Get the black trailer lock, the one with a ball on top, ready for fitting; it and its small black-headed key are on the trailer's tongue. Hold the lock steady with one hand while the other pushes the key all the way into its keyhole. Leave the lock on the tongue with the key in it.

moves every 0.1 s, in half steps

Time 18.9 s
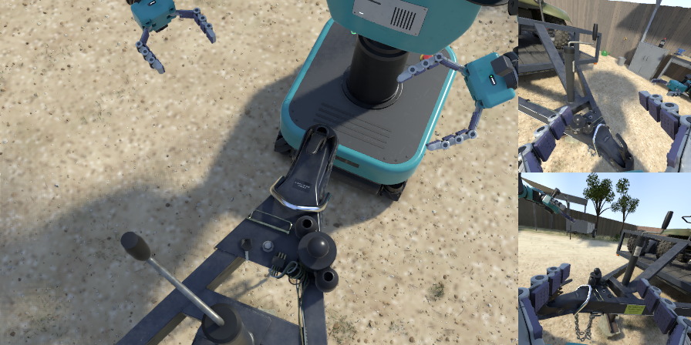C565 R465733427558507419418505442116e476650495 L569707374409532472460458581116e628611448

R502496501 L502498501
R502502501 L502502501
R502514501e499520498 L502516501e499520496
R502530501e501534498 L502530501e501534498
R502536501e500542500 L502536501e499542502
R502526501e500532500 L501526502e499534502
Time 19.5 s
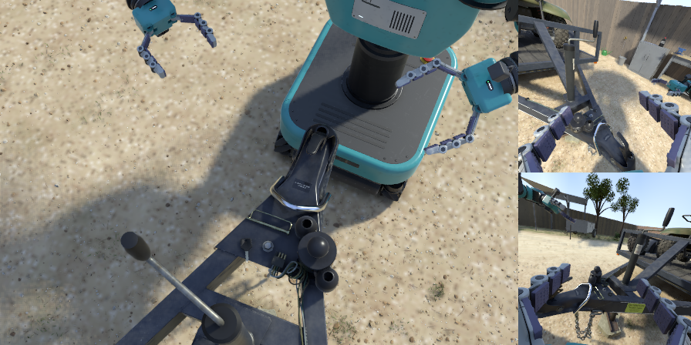C565 R465738426558507419418505443116e475655495 L569712374409532472460458581116e628615447

Le499518502
hold
hold
hold
hold
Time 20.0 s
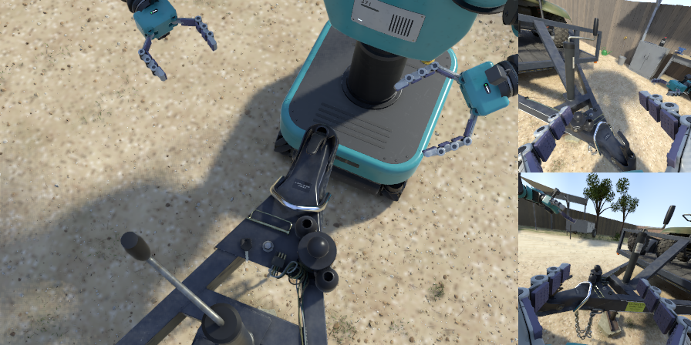C565 R465739426558507419418505443116e476657495 L568714374409532472460458581116e628617448

hold
R507504489503502503488 L497504495502498501487
R511512472509504504477 L489512487504498501474
R522524448519506507500 L477524476506496502500
R530534425527510509466 L468534465510494503464
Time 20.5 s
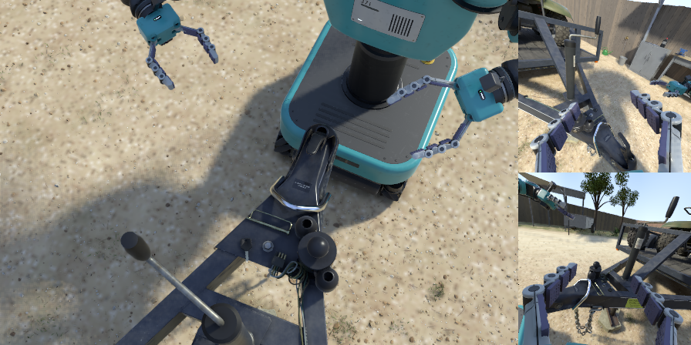C565 R467742421556513418417507445088e477656493 L566716371410532471459455580083e627619444

R537544406532512512500 L460544456512490503500
R540550395535516515490 L452552452513490505488
R541554389539516516500 L449556451515490504500
R542558387541518517488 L449558450515490504486
R542560387541518517500 L449560451515490504500
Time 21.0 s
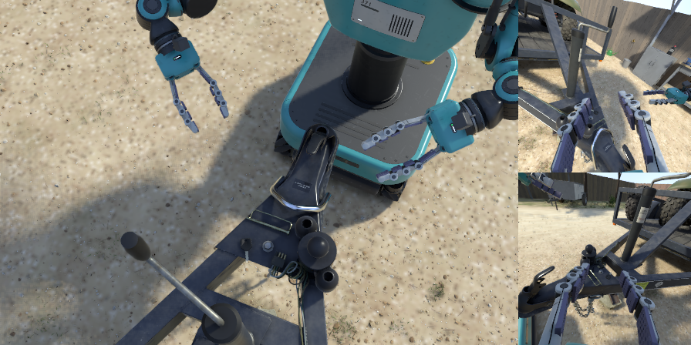C565 R474753401546537419412511455059e487650480 L557727362411532469456447572054e621627430

R541560389539518516487 L449560451514488504486
R541562389539518516500 L448560453514488504500
R541562389539518516492 L448560453514488504491
R541566391541518517500 L449562456515490504500
R539568390541516517500 L449564456515490504500
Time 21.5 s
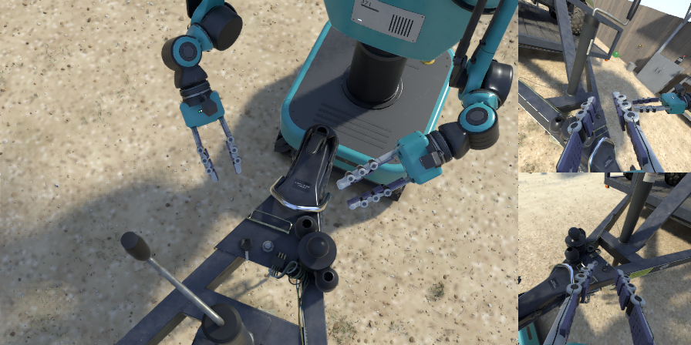C565 R483768375530566431405512470040e500650465 L544742351412533465452438562032e613639418

R538570392539516516500 L451566458515490504500
R536574394539518516500 L451566458515488504500
R535578397539518516500 L450568460514488504500
R533582403539518516500 L452566463514488504500
R528582416537516516500 L455562468514490504500
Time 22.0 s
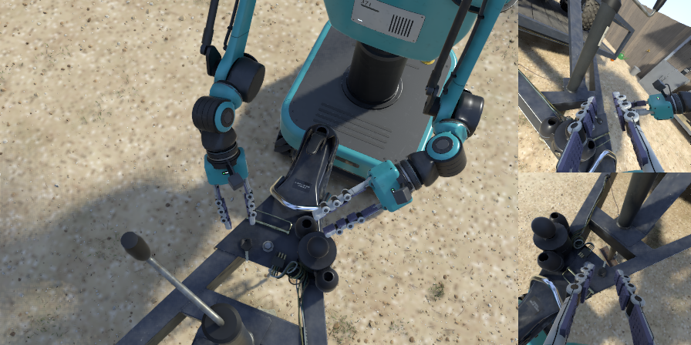C565 R490785353515586451402508484040e512660450 L534756342414534462449430551032e604653410

R522578431531514514500 L460556471512492503500
R514562454524510512500 L470542480510494503500
R507542473516508508500 L481528487
R503522488 L491512494504496499500
hold
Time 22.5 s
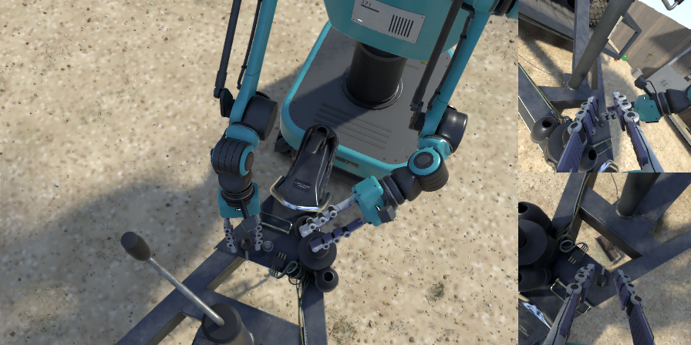C565 R493796345506593464400503491040e518673441 L529764338415535460448427544032e600662406

R500502500 L498498501
L499498502500500500500
R500498500
hold
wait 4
R499492502 L499492502
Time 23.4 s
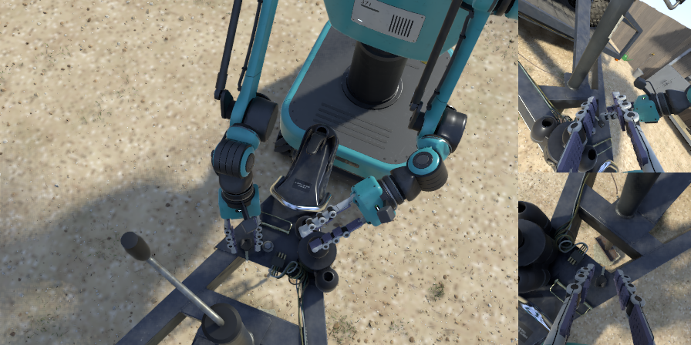C565 R493797345506593464400503492040e518674441 L529764338415536460448427544032e600662406

hold
hold
hold
hold
R500514500500500500488
R501532496500500500476
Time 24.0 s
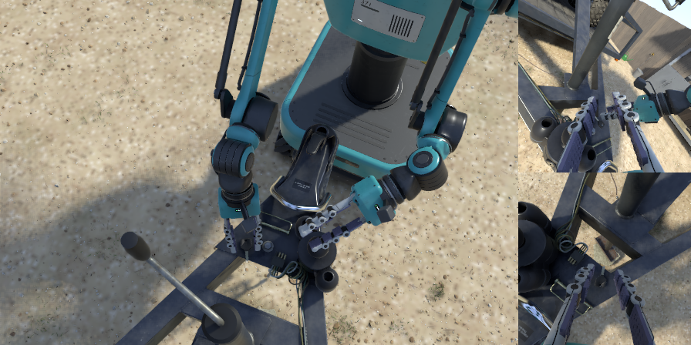C565 R493797345506593464400503492040e518674441 L528764338415536460448427544032e600661407

R502550494500502500500
R502558492
R502554492
R502546494
R501530496
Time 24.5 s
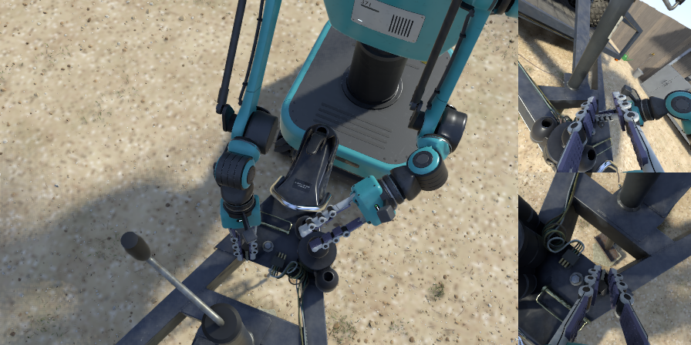C565 R493808343506593464400503492016e517684438 L528764338416536460448427544032e600661407

R501516498
R502506501500502500500
R502504501
hold
R500500500
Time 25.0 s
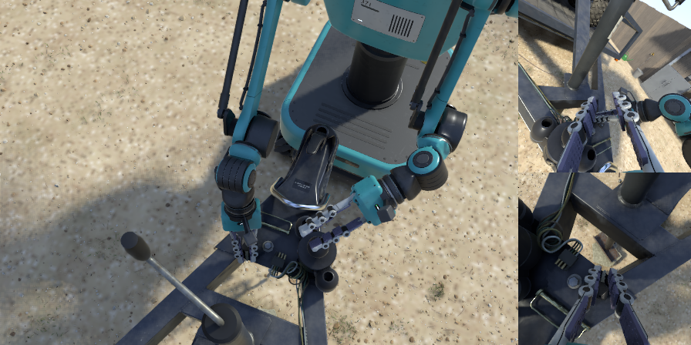C565 R493811343505593464400503493016e517687438 L529764338415536460448427544032e600661407

hold
hold
hold
hold
hold
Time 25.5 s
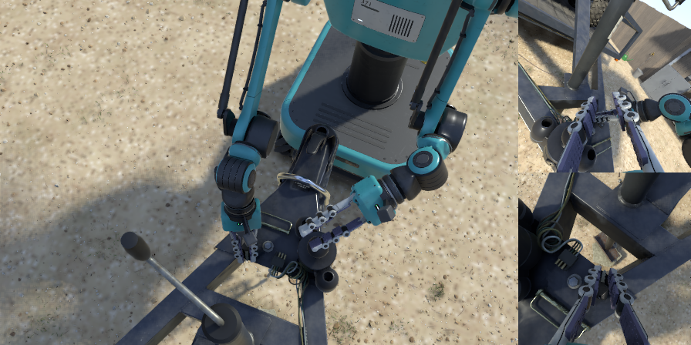C565 R493811343506593464400503493016e517687438 L529764338415536460448427544032e600661407

R500500500499500502492
R500500500499500502492
R500500500500500500492
R500498500500500500493
hold
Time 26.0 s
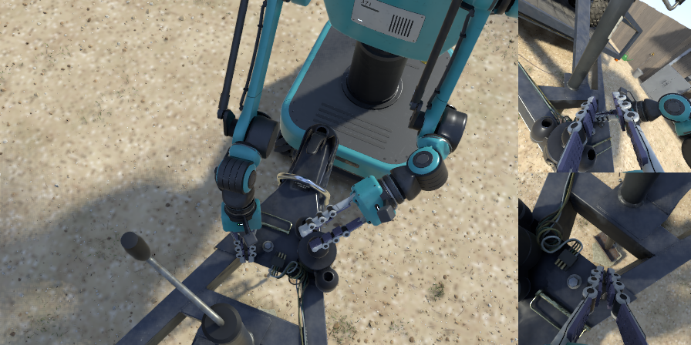C565 R493811343505593464400503493007e517687438 L529764338415536460448427544032e600661407

hold
hold
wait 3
R499486502497502497500
R499472502494504492500
R502448501489508485500
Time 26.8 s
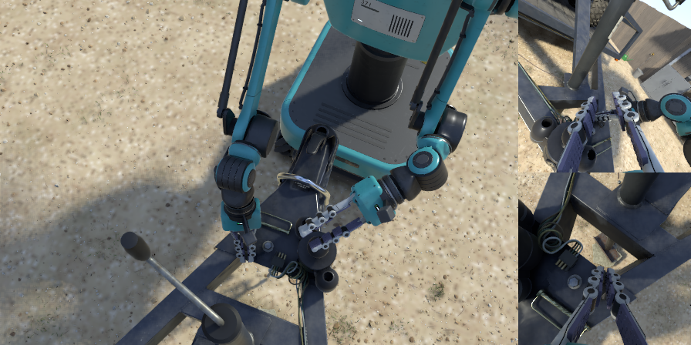C565 R493810343506593463400505494006e517686438 L528764338415536460448427544032e600661407

R504430499485512478500
R510412492480516472500
R514402487478520467500
R520398478476520467500
R525398474474520464500
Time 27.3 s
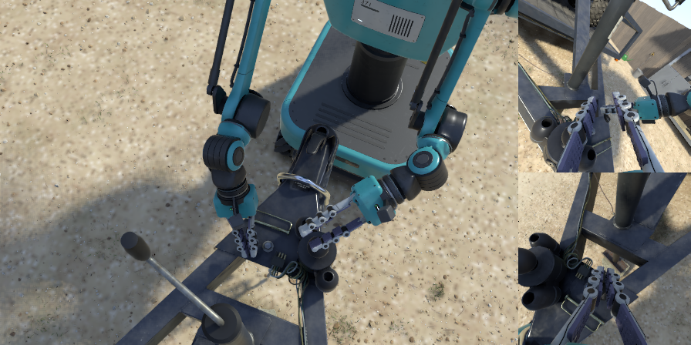C565 R495793341518585450403523504006e515674442 L529764338415536460448427544032e600661407

R531400467474520464500
R537404462474522464500
R542408457474522464500
R549412455474520466500
R550422459475518469500
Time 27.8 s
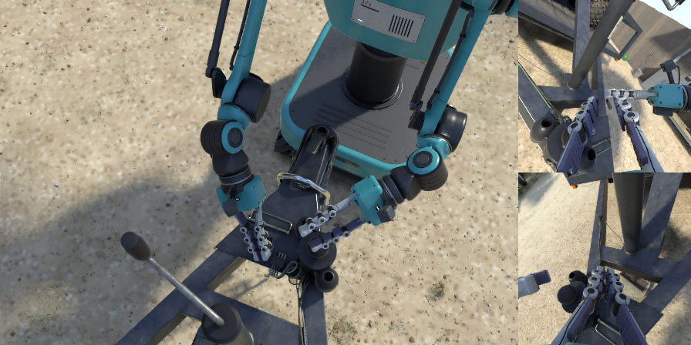C565 R502775334528570434412546511006e516665445 L528764338415536460448427544032e600661407

R550434466478516472500
R541452478483512477500
R530468489489510485500
R517482496
R511490499497502495500
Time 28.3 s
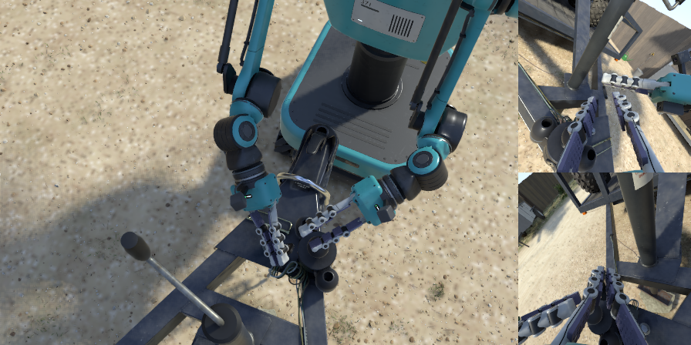C565 R510764328531556423422562513006e519662446 L528764338415536460448427544032e600661407

R504494501
hold
hold
hold
L483504495500500500494
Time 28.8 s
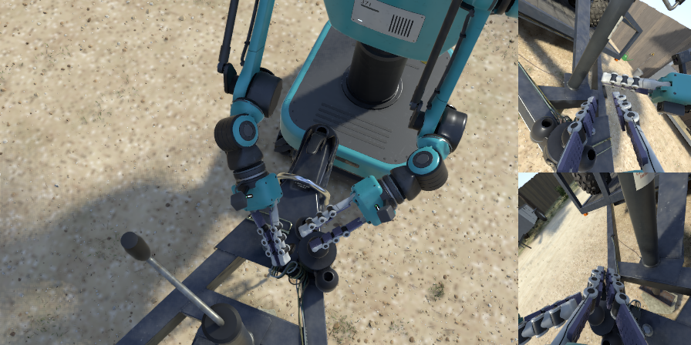C565 R511764328532555423423563513006e519662445 L529764338415536460448427544032e600661407

L466512489500500500490
L452520485
L453520484
L460516487
L471510491
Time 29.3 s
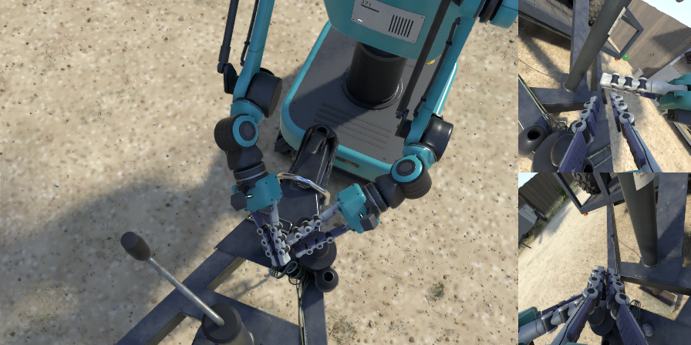C565 R511764328532555423423562513006e519662446 L520768335415536460448427544022e595666406

hold
hold
hold
L499496502500500500496
hold
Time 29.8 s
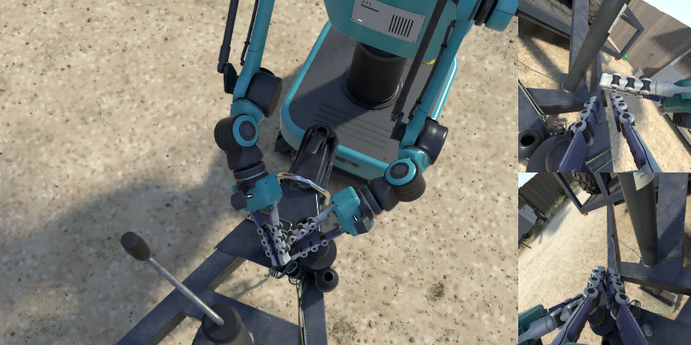C565 R511764328532555423423563513006e519662446 L518769334415536460448427544022e594667406

hold
hold
L499498502500500500482
hold
hold
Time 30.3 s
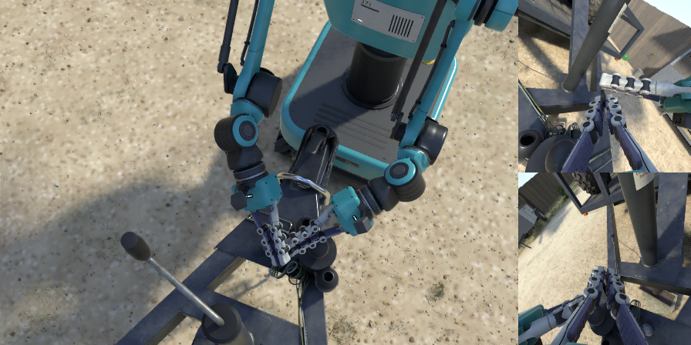C565 R511764328532555423423562513006e519662446 L518769334416536460448427544005e594668406

hold
hold
hold
R502496501500500500518
hold
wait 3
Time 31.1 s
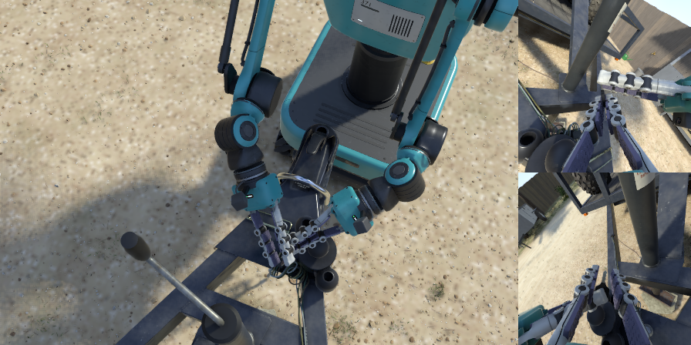C565 R511764328532555423423562513024e519662445 L518769335415536460448427544005e594668406

hold
R499494504499498502500
R497492505497494505500
R495488513496488509500 L506496502499502498500
R494486521493482513500 L515498506496506493500
R498490531492476516506 L530500512493510488500
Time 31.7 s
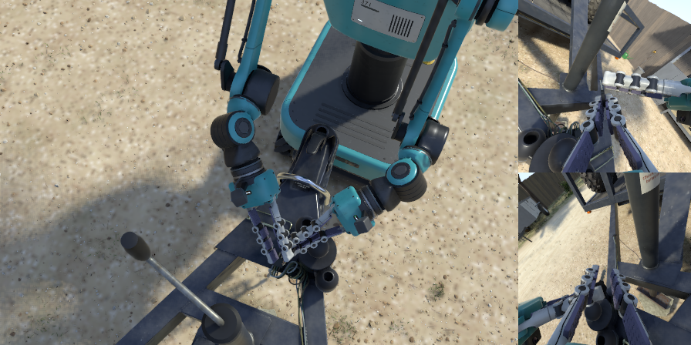C565 R510763330534555424419558505024e518661446 L519769335416537461447428546005e594667406

R503498536491472520500 L545504518490516481500
R510508540490468522513 L558508521490520477500
R517516538490466524500 L570512526487526472500
R520520534488466524507 L577514528485528469500
R522522533488466524500 L581516529484530467500
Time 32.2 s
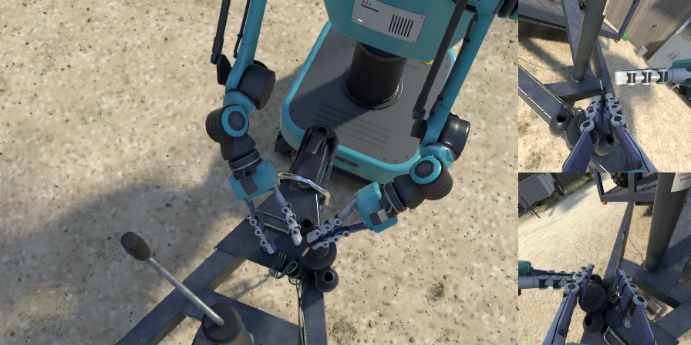C565 R513766338542555428412544482045e516661447 L533772340418549471444443561005e601662406

R522524533490464524507 L581520529484530465500
R521526530490464524500 L579524529484530465500
R522528528490466524506 L577528530484530465500
R524528527490466522500 L575534528484530465500
R524528525490466524507 L573540529484530465500
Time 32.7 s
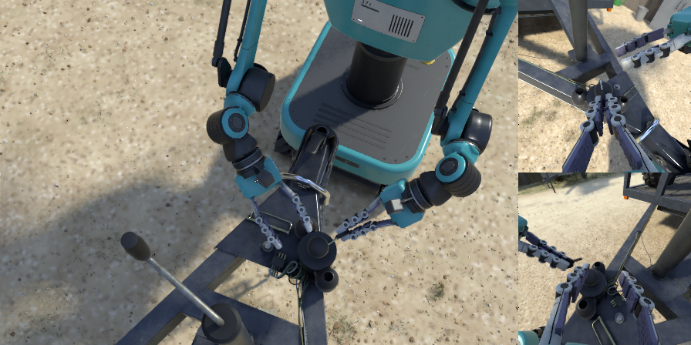C565 R518772343550558435414526457062e515664446 L549778346427566481448465578005e608657406

R525528523490466524500 L570546526484530465500
R526530521490466524505 L562554524484530465500
R526530519490466524500 L552562522484530465500
R527530517490466522500 L541566519484528467500
R526528513491470520500 L529564514485526469500
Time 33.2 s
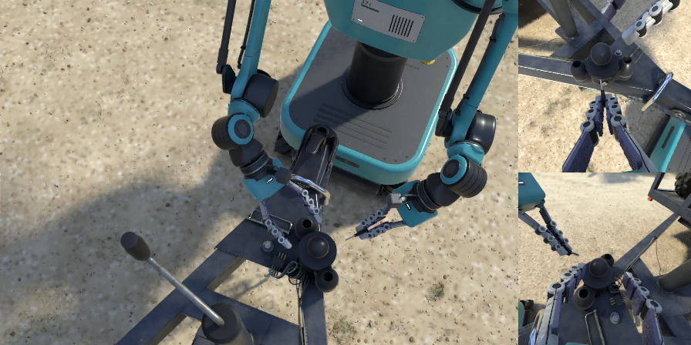C565 R523779347554562443424507436072e515667444 L561791350441580486460486591005e610660404

R521522507492474516500 L516554510488520474500
R514514504495482513500 L507540506492514481500
R508508502 L501524504495508488500
R504502501499494504500 L501510502
L499502502499502498500
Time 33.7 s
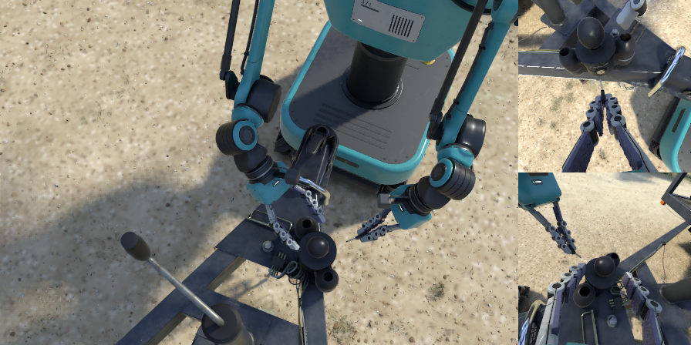C565 R526782348555564447431500428072e516669443 L562798351449585487467495594005e607664403

hold
hold
hold
R513512489500502500494 L498502501
R526526478500502500488 L496508501
R535536470 L489520501
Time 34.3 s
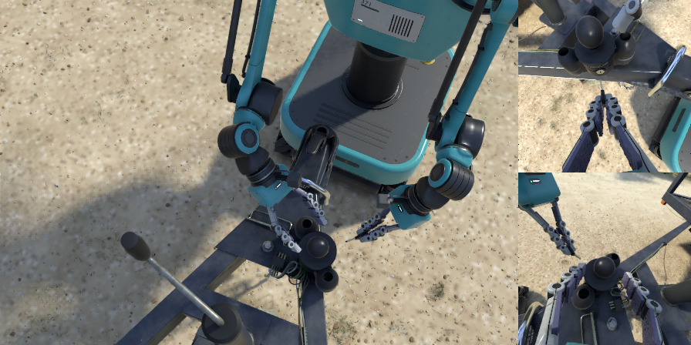C565 R526783347555564447431500428072e517672442 L562799351449585487467495594005e607665403

R535536470 L484526500
R526528478 L482526499500498500500
R519518484498500499497 L480520499
R510508492 L484512498
L488504499
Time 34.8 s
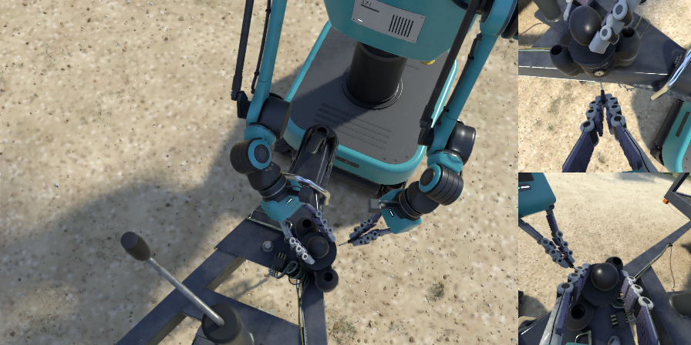C565 R533790341555564447431500428057e520678439 L558804351449585487466495594005e604670401

hold
L496498501
hold
R499496502500500500473
hold
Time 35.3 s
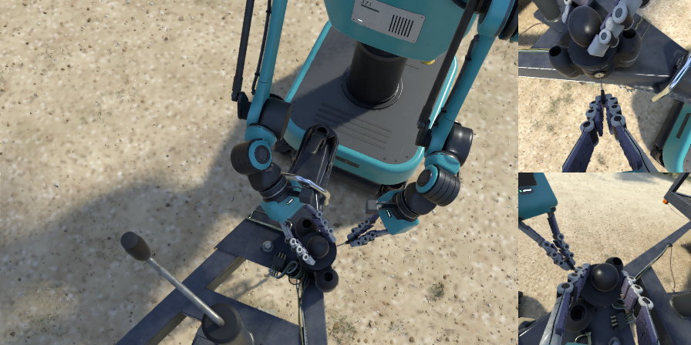C565 R533790341555564447431500428055e520678439 L557805350449585487466495594005e603670401

hold
hold
R501498502
hold
R501500502
R501502504
R501504504
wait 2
L498496499
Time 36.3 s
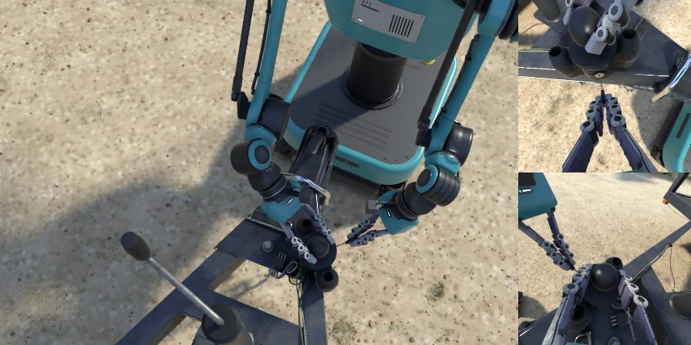C565 R533790341555564446431500428046e520679439 L557805350449585486466495594005e603670401

L497496497
L495496497
L492498498
L490498497
L490498497
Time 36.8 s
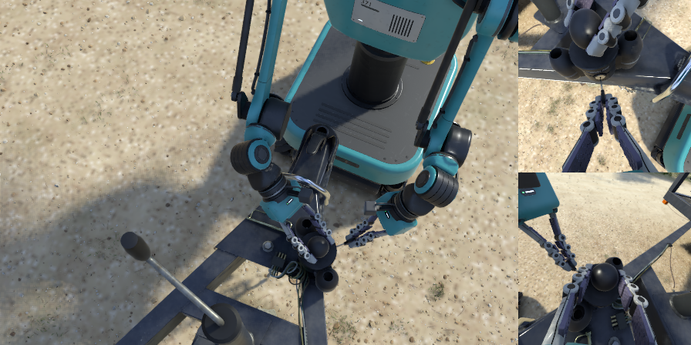C565 R533790341555564446431500428046e520679439 L556805350449585487466495594005e603671402

L488498497
L485498496
L483498495
L481496493
L481496493
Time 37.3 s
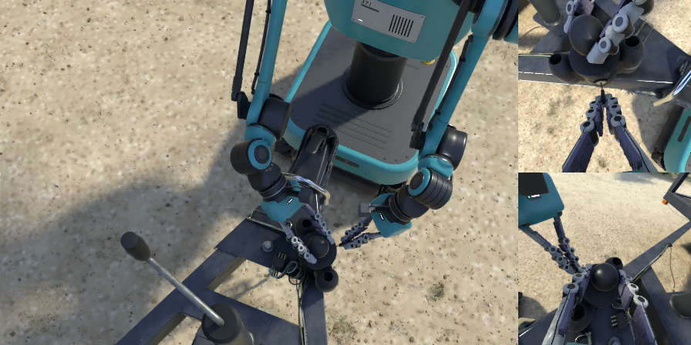C565 R533790341556564446431500428046e520679439 L553805349449585487466495594005e601671402

L481498493
L483498494
L485498494
R503504505 L487498495
L488498497
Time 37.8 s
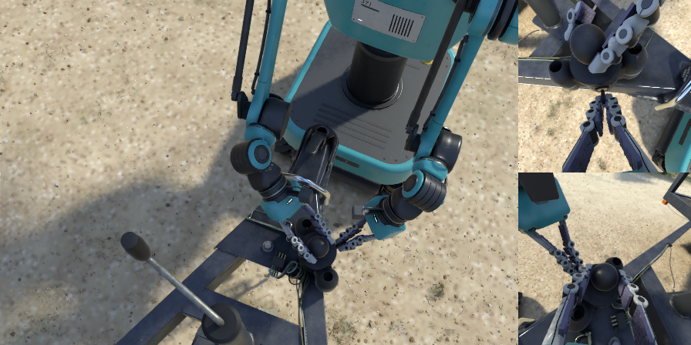C565 R533790341555563446430500428046e520679439 L550805348449585487467494594005e600672402

hold
hold
hold
R503502503 L496496499
R501500502 L500494500
hold
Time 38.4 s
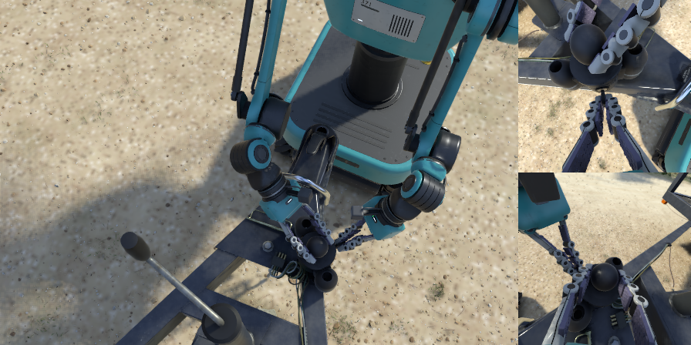C565 R532790341555563446430500428046e520679439 L549805348450585487466494594005e599672402

hold
R501500502502500501518 L500494500498500501516
hold
hold
hold
R499494504499500502506 L502494501500498500508
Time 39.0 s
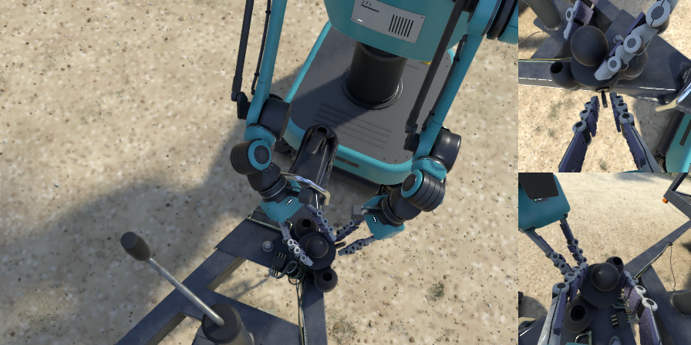C565 R532791341555564447430500428064e520679439 L549804347449585486467495594022e599671402

R494484509 L508484502
R485472517500500500507 L517470506500500500507
R472452528 L532450510
R461434537 L544434514
R456424542 L549424517500500500503
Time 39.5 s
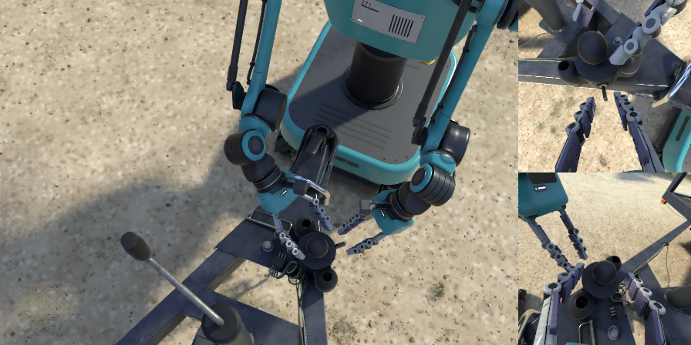C565 R529784345555564447430500428078e518672441 L554798348449585486466495594037e602665404

R454424542 L549424517
R464438534 L542440513
R473456524500500500503 L530458510
R486474515 L517476506
hold
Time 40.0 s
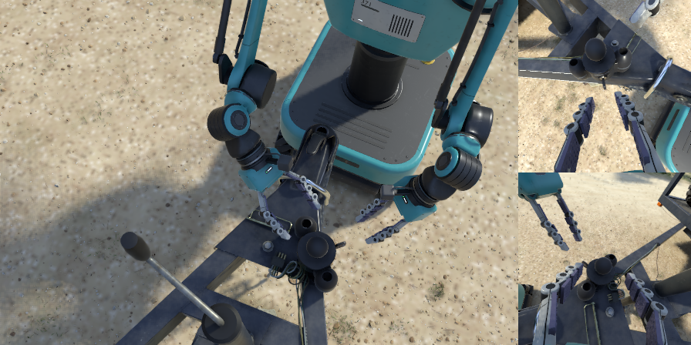C565 R521773351555564447430500428081e515661447 L562787351449585486466495594040e608654408

hold
hold
hold
hold
hold
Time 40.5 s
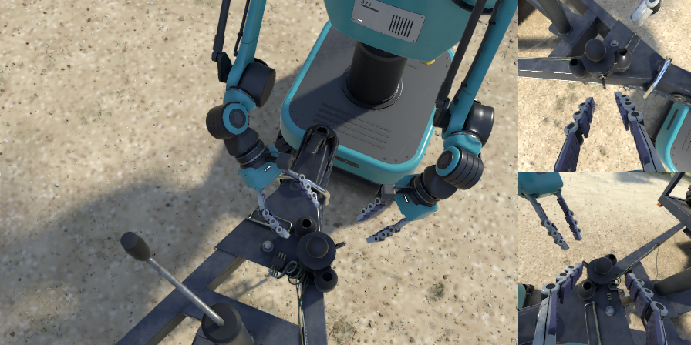C565 R521773352555564447430500428081e515661448 L562786351449585486466495594040e608653408

hold
hold
hold
